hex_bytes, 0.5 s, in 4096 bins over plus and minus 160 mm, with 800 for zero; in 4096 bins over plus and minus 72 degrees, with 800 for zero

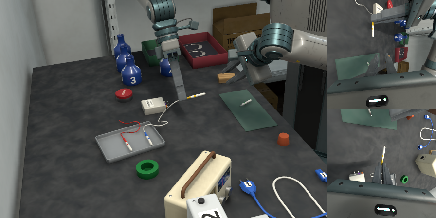R 12 608 1062, 18 89 -42, 4 -43 -90, 4. L 154 559 1082, -33 67 67, -29 -75 60, 24. Camera 1488, -4 52 85, 100 7 0

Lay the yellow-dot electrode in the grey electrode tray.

43CA3E8DB8F46A8C13FFF7FC818778800800800D04
